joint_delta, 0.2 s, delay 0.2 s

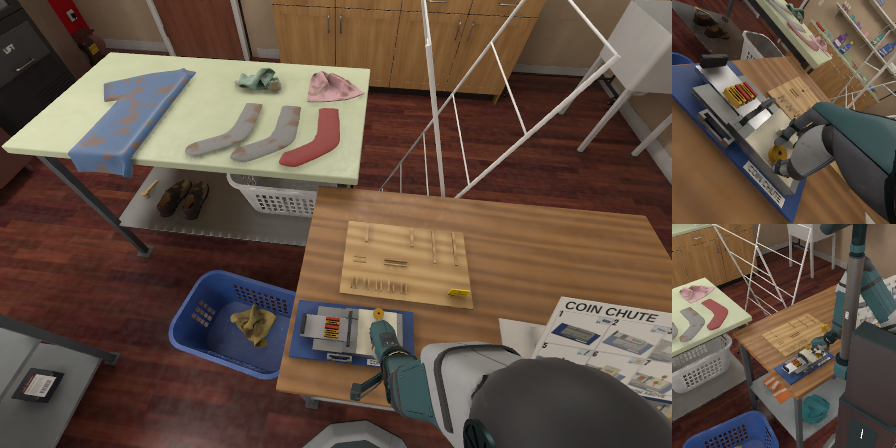R joints -88 34 141 -32 0, 60 404 69, 0 0 -100, 4 100 0, 10, tips 7 28 124, 21 61 126, 7 45 71. Torso joints 684. Base. Head 85 55. Camera -53 245 825, 5 57 -82, 100 -9 0

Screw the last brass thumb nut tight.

R501500500501500503t508497500i494504500m500500500 B500500500 E500500
